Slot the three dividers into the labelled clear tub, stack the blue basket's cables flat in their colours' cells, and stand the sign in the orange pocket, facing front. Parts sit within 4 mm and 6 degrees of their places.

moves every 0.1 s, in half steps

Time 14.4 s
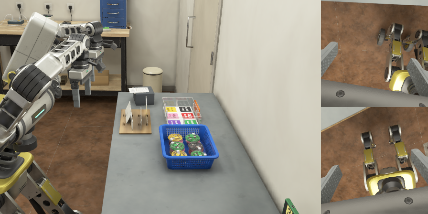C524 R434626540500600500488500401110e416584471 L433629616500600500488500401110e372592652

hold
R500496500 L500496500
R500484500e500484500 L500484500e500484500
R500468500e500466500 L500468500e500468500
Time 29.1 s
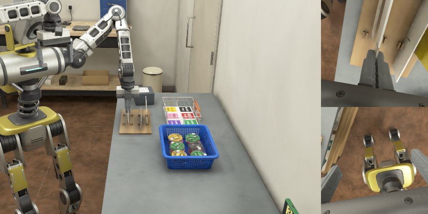C524 R405599562500600500427500432110e347556521 L468680632501600500599499513001e451569675

L513500502
hold
hold
hold
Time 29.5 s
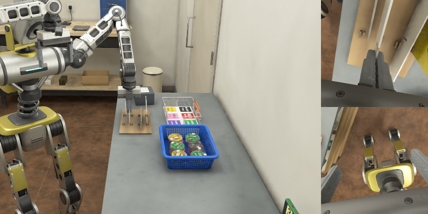C524 R405599562500600500427500432110e347556521 L469680632500600500599499513001e451570675

L501474498
L504448501
L522434507
L543432512
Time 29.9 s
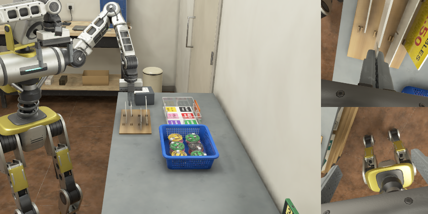C524 R405599562500600500427500432110e347556521 L473669633501600500599499513001e445566678

L564436517
L576446521
L587462524502502501500
L593478526
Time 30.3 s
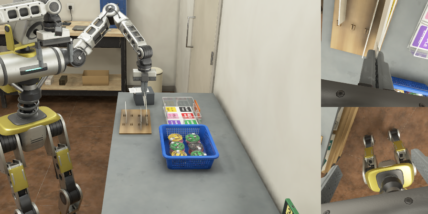C524 R405599562500600500427500432110e347556521 L487659637500600500599500513001e443568682

L595498526500502500500
L594514527
L594526527
L593530526501502498500e551552481
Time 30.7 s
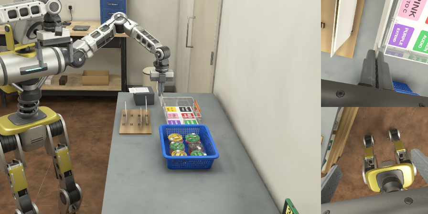C524 R405599562500600500427500432110e347556521 L510661643499600500599501511001e453579681

L593532526e551554475
L591532525
L584530524
L575528523
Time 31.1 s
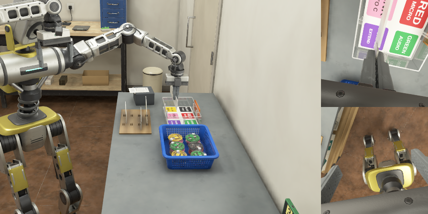C524 R405599562500600500427500432110e347557521 L527667648499600500599501511001e464590674

L564526517501502498500
L547530510
L529526504
L514514501
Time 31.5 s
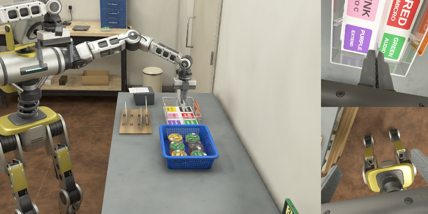C524 R405599562500600500427500432110e347557521 L538673651499600501599501510001e470596665

hold
hold
hold
L499512502
L500524503498500499500
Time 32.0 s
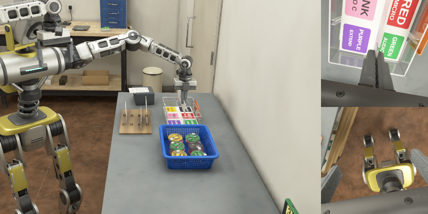C524 R405599562500600500427500432110e347557521 L538674651500600501600500510001e471597664

L500530503
L500528500
L500530500
L500534500
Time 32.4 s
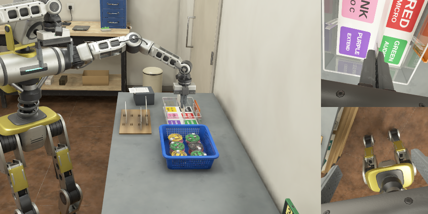C524 R405599562500600500427500432110e347557521 L538681651500600500600500510001e472600664

L500538500
L501538498
L501536498
L500532500500500500500e511506471
